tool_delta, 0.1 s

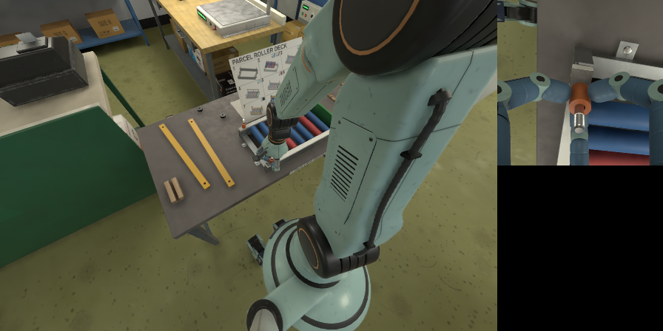R 94 582 353, 0 100 0, -19 0 98, 18, tips 0 -18 132, 15 8 132, -14 7 132. Base. Head -31 60. Camera 645, 0 87 50, 100 0 0

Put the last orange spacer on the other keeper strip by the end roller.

R500500500500500500511t500496500i504503500m495503500 B500500500 E500500
